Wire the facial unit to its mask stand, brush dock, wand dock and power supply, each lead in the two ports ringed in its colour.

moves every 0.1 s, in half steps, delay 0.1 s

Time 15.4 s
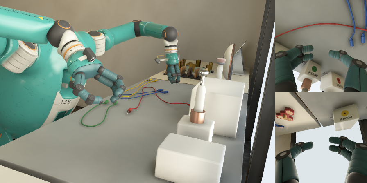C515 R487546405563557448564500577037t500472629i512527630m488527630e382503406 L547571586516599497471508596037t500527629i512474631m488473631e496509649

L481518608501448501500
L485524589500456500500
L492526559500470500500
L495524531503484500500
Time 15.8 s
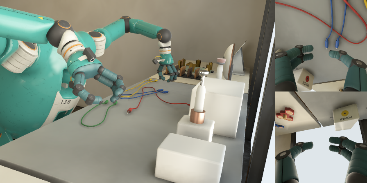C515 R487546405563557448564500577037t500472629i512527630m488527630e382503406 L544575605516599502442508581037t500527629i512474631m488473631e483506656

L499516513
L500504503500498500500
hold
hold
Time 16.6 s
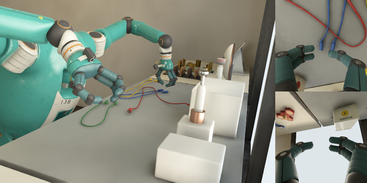C515 R487546405563558448564500577037t500472629i512527630m488527630e382503406 L543583606506599512438495578029t500524629i512478631m488477630e490509653

L500544500513498513500t500497500i500505500m500505500
L500536500507500507500i500505500m500505500
L499522499t500497500i500505500m500505500
L500510500t500497500i500505500m500505500
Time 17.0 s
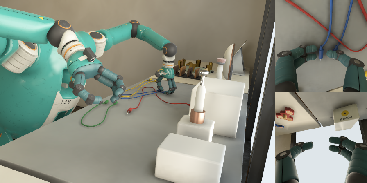C515 R487546405563558448564500577037t500472629i512527630m488527630e382503406 L543591606500598518438486577021t500521629i512483630m488483630e496512650

L500506500500500500500t500496500i500505500m500505500
Lt500496500i500504500m500505500
Lt500496500i500504501m500505500
Lt500496500i500504501m500505500
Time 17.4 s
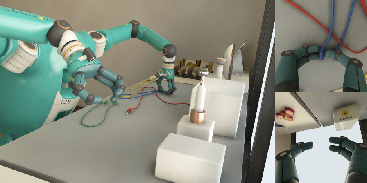C515 R487546405563558448564500577037t500472629i512527630m488527630e382503406 L543591606499598518438486577011t500517629i512489630m488488631e496512650

R500500500 Lt500496500i500504501m500505500
Lt500495500i500504501m500505500
Lt500501500i500504501m500499500
Lt500497498i500502499m500503498
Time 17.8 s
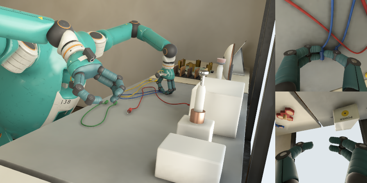C515 R487546405563558448564500577037t500472629i512527630m488527630e382503406 L543591606500598518438486577006t500515630i512493631m488491631e496512650

Lt500496498i500502499m500504498
Lt500495498
L499502501
L499498501t500495498i500502499
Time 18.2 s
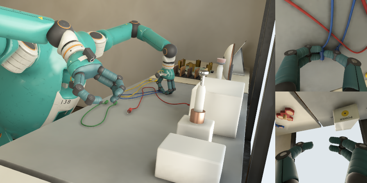C515 R487546405563558448564500577037t500472629i512527630m488527630e382503406 L543591606500598517438486577005t500514629i512493630m488492631e496512650

L499492499i500503499m500505498
L498478490t500494497i500504498
L495462473500504500500
L487456436499514499500t500493497i500505498m500506497
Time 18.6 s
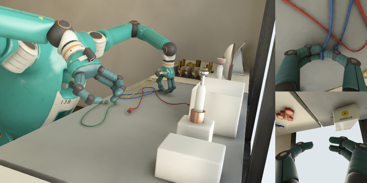C515 R487546405563557448564500577037t500472629i512527630m488527630e382503406 L543587604500598518439486578005t500514630i512493630m488491631e497512650

L479456404494524497500
L476464387494534497500t500492496i500505497m500507496e548504460
L476474381494538497500e556504449
L479482379493540496500t500491494i500506496m500508495
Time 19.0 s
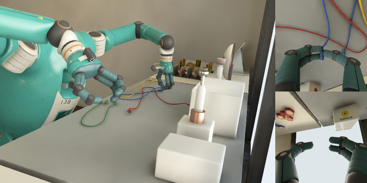C515 R487546405563558448564500577037t500472629i512527630m488527630e382503406 L538579581506599513459490590005t500514630i512493631m488491631e506513642

L480488380491540497500
L480492380492542500500
L483496380492542500500t500490494i500507496m500510495
L486498380492540500500e550508415
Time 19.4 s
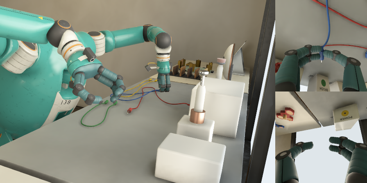C515 R487546405563558448564500577037t500472629i512527630m488527630e382503406 L534577555510599505488496599004t500514630i512493631m488491631e519516626

L489500377490540499500t500489493i500508495m500510494
L492504377492540500500t500488493i500509495m500511494
L495508377490540502500
L503510380490538502500t500487492i500510494m500512493
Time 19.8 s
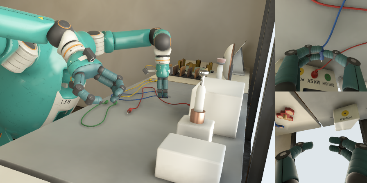C515 R487546405563558448564500577037t500472629i512527630m488527630e382503406 L533578528509599496518502598004t500513630i512493631m488491632e528519605

L510514384493534501500e517518402
L520520394494526500500t500486491i500511493m500513492e510516409
L529522413497518500500
L531520446497510500500t500485490i500512492m500514491
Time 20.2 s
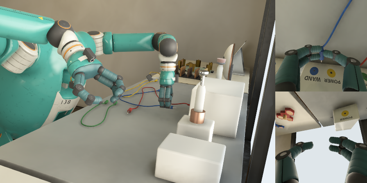C515 R487546405563558448564500577037t500472629i512527630m488527630e382503406 L537582505507599491538506592004t500513630i512493631m488491632e531524585

L524514473
L514508491
Lt500484489i500513492m500515491
hold
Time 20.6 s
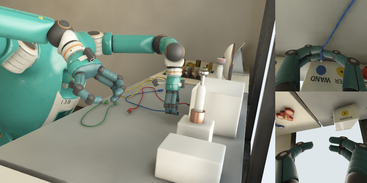C515 R487546405563557448564500577037t500472629i512527630m488527630e382503406 L540584501507599490539507592004t500513630i512493631m488491632e531525582

Lt500483488i500514491m500516490
hold
Lt500482487i500514490m500517489
L506498497501500501500
L517496494501502504500
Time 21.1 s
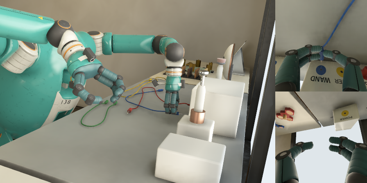C515 R487546405563558448564500577037t500472629i512527630m488527630e382503406 L540584501507599490539507592004t500513630i512493631m488491632e531525581

L527496490501502504500t500480486i500515489m500518488
L531498488
L528498488501500501500
L524498490t500479484i500517488m500519487
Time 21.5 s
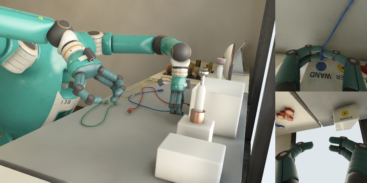C515 R487546405563558448564500577037t500472629i512527630m488527630e382503406 L546583499504599491540507591004t500513630i512493631m488491632e531526577

L518500493
hold
L504500499499500499500t500478483i500518487m500521486
hold
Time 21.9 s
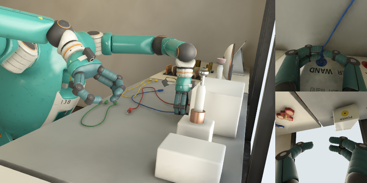C515 R487546405563557448564500577037t500472629i512527630m488527630e382503406 L548583498504600491540507591004t500513630i512493631m488491632e531526576

hold
L513500496t500477482i500519486
L520500491t500476481m500522485
L523500491
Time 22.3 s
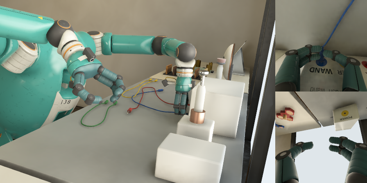C515 R487546405563557448564500577037t500472629i512527630m488527630e382503406 L549583498504600491540507591004t500513630i512493632m488491632e531526575

L527500490t500475480i500520485m500523485
L525500491
Lt500475479i500521484m500523483
hold
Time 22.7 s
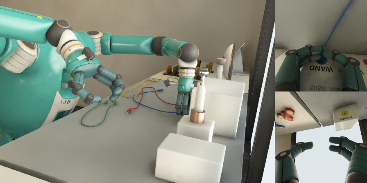C515 R486546405563557448564500577037t500472629i512527630m488527630e382503406 L551583497503600491540507591003t500513630i512494632m488492632e530526574

Lt500474478i500522483m500524482
hold
L520502491
hold
L511502497
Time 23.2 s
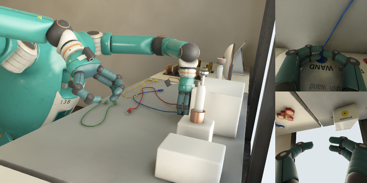C515 R486546405563557448564500577037t500472629i512527630m488527630e382503406 L551583497503600491540507591003t500513630i512494632m488492632e530526574

L499502501
L496502501
L496502501
hold
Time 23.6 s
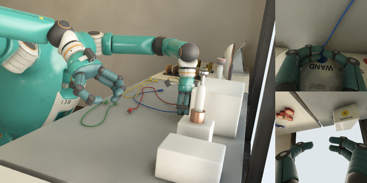C515 R487546405563558448564500577037t500472629i512527630m488527630e382503406 L551583497504599491540507591003t500513630i512494632m488492632e531526575

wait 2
L501502499
L506502497e499492496
L508502497e500494492
L510502496
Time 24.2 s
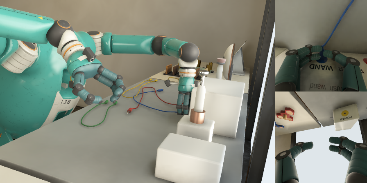C515 R487546405563557448564500577037t500472629i512527630m488527630e382503406 L551583497503600491540507591003t500513630i512494632m488492632e530526574

L506502497
L503502500
L500502500
hold
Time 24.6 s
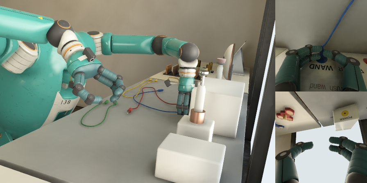C515 R487546405563557448564500577037t500472629i512527630m488527630e382503406 L551583497504600491540507591003t500513630i512494632m488492632e531526575

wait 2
Lt500482485i500513489m500515488
L503502500t500499495i500495497m500497496
Lt500513499i500482499m500484498
L501502499t500516500i500479500m500481499
Lt500517502i500480501m500482501
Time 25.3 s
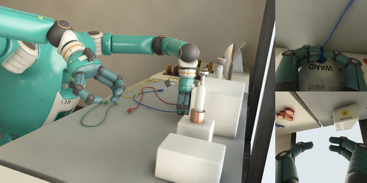C515 R487546405563558448564500577037t500472629i512527630m488527630e382503406 L551583497504599491540507591023t500521629i512481630m488481630e530526575

Lt500507501i500491500m500492500
Lt500501500i500498500m500498500
Lm500501500
hold
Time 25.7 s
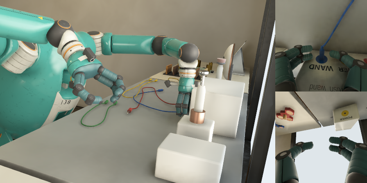C515 R487546405563558448564500577037t500472629i512527630m488527630e382503406 L551583497504599491540507591038t500528629i512473630m488473630e530526575

Li500501500
L500498500
L499494501
L493482504
L480470509500502500500
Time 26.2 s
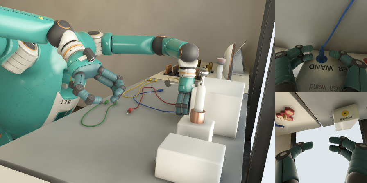C515 R487546405563558448564500577037t500472629i512527630m488527630e382503406 L551582497504599491540507591037t500528629i512473631m488473630e531525575

L454458522500510500500
L431454533500522500500
L418460540499540499500e501476551
L414474542500554497500e499482550
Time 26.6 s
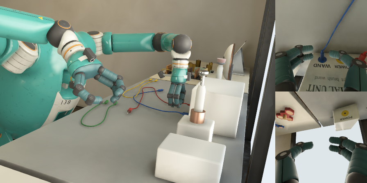C515 R487546405563557448564500577037t500472629i512527630m488527630e382503406 L539573502503599490551507586037t500528629i512473631m488473630e531520584

L416484540499564499500e498488545
L418492538499570499500
L421500538499572499500
L424504538497572500500
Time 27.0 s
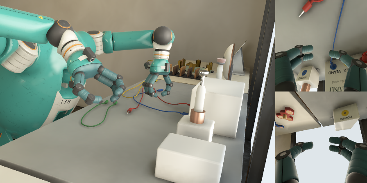C515 R487546405563557448564500577037t500472629i512527630m488527630e382503406 L521570511500599488585506552037t500528629i512473631m488473630e530519593

L428508536497574500500
L430514535497572500500
L437520530497566500500
L448524525499556501500e500510511
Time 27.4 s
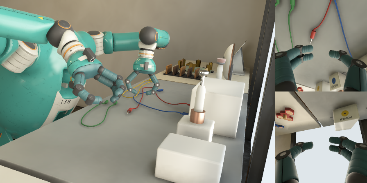C515 R487546405563558448564500577037t500472629i512527630m488527630e382503406 L505573519494599487600506501037t500528629i512474631m488473630e530522598

L468526516499536501500
L485522507500518500500
L494514503500508500500
hold
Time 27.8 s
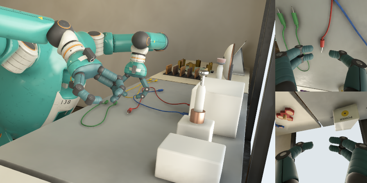C515 R487546405563558448564500577037t500472629i512527630m488527630e382503406 L499577522490599488597507477037t500528629i512474631m488473630e530524599

L500500500
hold
L500502500t500496500i500504500m500504500
L501518501501498504500i500505500m500505500
L501534501503496506500t500496500i500505500
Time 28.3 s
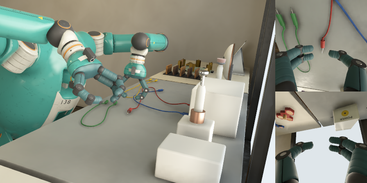C515 R487546405563557448564500577037t500472629i512527630m488527630e382503406 L499579522489599488597508477032t500525629i512476630m488476630e530525599

L501546501503494506500t500497500i500505500m500505500
L501550501500494506500i500505500m500505500
L501544501500496506500t500498500i500505500m500505500
L501534501t500497500i500505500m500505500
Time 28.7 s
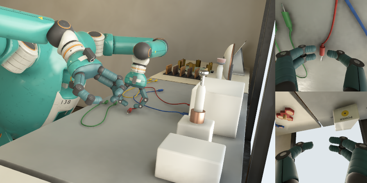C515 R487546405563558448564500577037t500472629i512527630m488527630e382503406 L499589522485598489597512480024t500522630i512482630m488481630e530532600

L500522500t500496500i500505500m500505500
L500512500t500496500i500505500m500505500
Lt500497500i500505500m500505500
Lt500497501i500505500m500505500
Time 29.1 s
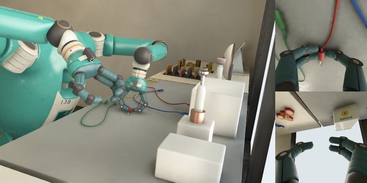C515 R487546405563557448564500577037t500472629i512527630m488527630e382503406 L499592522486598489597512481014t500518628i512487631m488487630e530533600

Lt500497501i500505500m500505500
Lt500502501i500505500m500499500
Li500505500m500499500
Lt500496499i500503499m500504498
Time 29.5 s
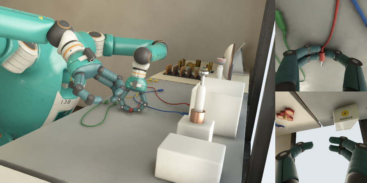C515 R487546405563558448564500577037t500472629i512527630m488527630e382503406 L499592522485598489597512480010t500517628i512492630m488488631e530533600

Lt500486493i500509494m500513493
Lt500478486i500515489m500519488
Lt500476483i500519487m500521486
Lt500477484
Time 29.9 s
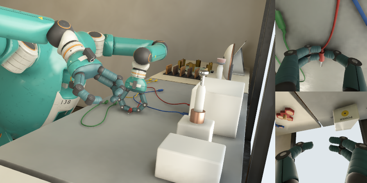C515 R487546405563558448564500577037t500472629i512527630m488527630e382503406 L499592522485598489597512481006t500514627i512493629m488490630e530533600

hold
L499500501i500519487m500522486
L500494503t500477483
L506478511500498500500
L517462525500496500500t500479486i500518489m500521488
